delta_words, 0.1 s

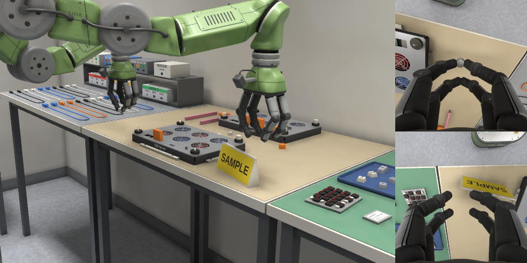R 147 253 938, 0 100 0, -66 0 75, 29, tips 18 -23 146, 18 23 147, -18 23 147, -18 -23 147. L -238 289 1385, 2 100 5, -80 -1 60, 9, tips 18 11 146, 18 -14 146, -18 -5 145, -18 5 145. Base. Camera 382, 0 26 97, 100 -1 0

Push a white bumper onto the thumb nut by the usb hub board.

R right 0 open 1t500499500i500501500m500500500r500500500 L right 42 up 7 near 46 cw 7 close 9t500482491i500526487m500523487r500478487 B500500500
